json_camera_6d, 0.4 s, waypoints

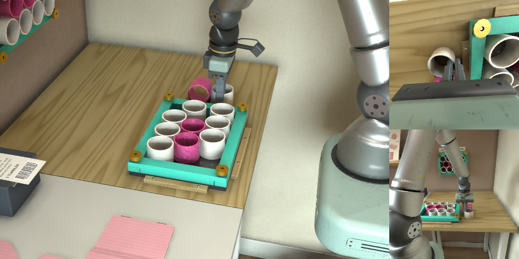R 66 -89 1412, -3 83 55, -23 53 -81, 4. Camera 747, 3 -83 -55
{"arm": {"position": [0.066, -0.089, 1.412], "rotation": [0.972, 0.151, -0.181, -0.234, 0.534, -0.813], "gripper": 0.004}}

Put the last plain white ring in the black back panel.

{"arm": {"position": [0.067, -0.132, 1.380], "rotation": [0.972, 0.152, -0.180, -0.234, 0.534, -0.812], "gripper": 0.000}}
